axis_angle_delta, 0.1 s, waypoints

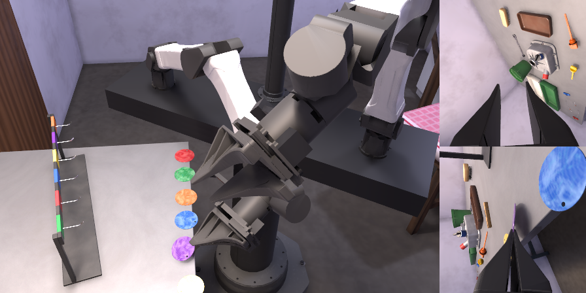R 464 47 824, 85 -33 -41, -37 19 -91, 0. L 566 137 1120, 74 -42 -53, -14 67 -73, 32. Camera 859 308 1480, -67 -35 -66, -47 88 1

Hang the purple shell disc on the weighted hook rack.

right position: -2.5 -1.9 5.6; rotation: 0.77 0.16 -0.62 0.4
left position: 0.0 0.1 0.0; rotation: 0.70 -0.46 -0.55 0.5
